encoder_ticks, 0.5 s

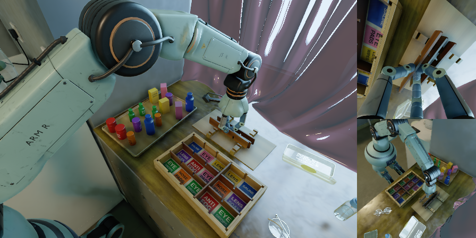R joints 15 43 67 3 59 -7, 584 -158 69, 0 0 -100, 99 -16 0, 0, tips 0 -11 145, 5 4 145, -5 4 145. Torso joints 149. Base. Camera 102 -340 573, 55 48 -68, 64 -77 -3
2215,2534,2811,2084,2720,1969,0,0,-11,145,5,4,145,-5,4,145,149,0,0,2048

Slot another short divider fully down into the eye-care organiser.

2267,2441,2957,2097,2669,2189,37,0,17,125,-27,-16,112,28,-16,112,149,0,0,2048
